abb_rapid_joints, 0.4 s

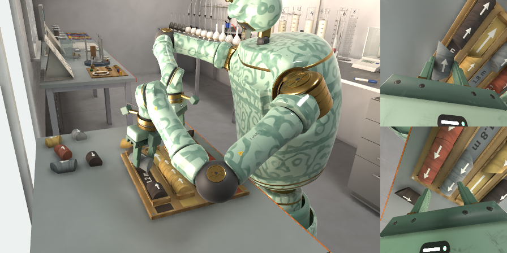R joints 120 35 -112 131 -107 80 -79, 374 -108 76, -9 7 -99, 53 85 1, 66. L joints 72 25 -54 111 112 -135 -119, 509 85 85, 13 -16 -98, -84 -55 -2, 41. Torso joints 196. Base. Camera 544 888 526, -19 -90 -39, -98 20 2
T_ROB_R: MoveAbsJ [120.1,35.0,-112.1,130.6,-106.6,79.7,-79.4], vmax, fine, tool0;
T_ROB_R: g_MoveTo 66.0;
T_ROB_L: MoveAbsJ [71.5,25.4,-53.6,110.9,112.3,-134.8,-118.6], vmax, fine, tool0;
T_ROB_L: g_MoveTo 41.0;
Set_torso [196.4];
Set_base [0.0,0.0,0.0];

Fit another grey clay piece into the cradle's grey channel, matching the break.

T_ROB_R: MoveAbsJ [125.8,49.4,-121.6,137.9,-105.2,82.5,-116.1], vmax, fine, tool0;
T_ROB_L: MoveAbsJ [71.8,23.3,-62.4,126.9,117.6,-135.4,-111.9], vmax, fine, tool0;
T_ROB_L: g_MoveTo 33.0;
Set_torso [197.4];
Set_base [-0.1,-0.2,0.0];
